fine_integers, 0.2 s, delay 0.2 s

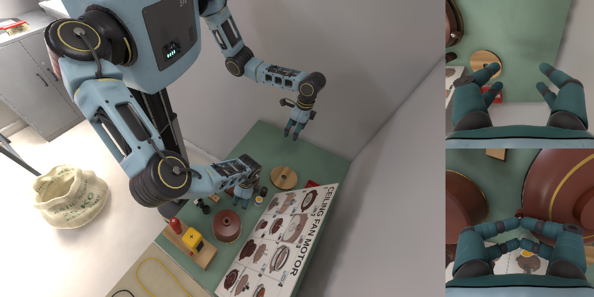R 390 -123 826, 0 0 -100, -9 100 0, 0, tips 19 -7 110, 19 8 110, -19 7 109, -19 -7 108. L 485 189 952, 0 0 -100, 18 98 0, 60, tips 18 38 131, 19 -39 131, -19 -38 131, -19 38 131. Base. Camera 475 -452 1583, -28 54 -79, 90 43 -2
38959,-12298,82618,1369,-31380,4,0,1858,-710,10967,1857,836,10969,-1857,670,10852,-1857,-681,10848,48475,18883,95197,2831,31265,46,6042,1848,3811,13144,1857,-3851,13112,-1857,-3797,13104,-1857,3763,13111,0,0,0

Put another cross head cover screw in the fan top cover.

38985,-12311,82630,1397,-31390,-8,1894,1858,-1716,10972,1857,1869,10842,-1857,1650,10858,-1857,-1657,10854,48499,18866,95187,2831,31267,51,6000,1848,3793,13143,1857,-3819,13111,-1857,-3723,13098,-1857,3713,13056,-3,11,1
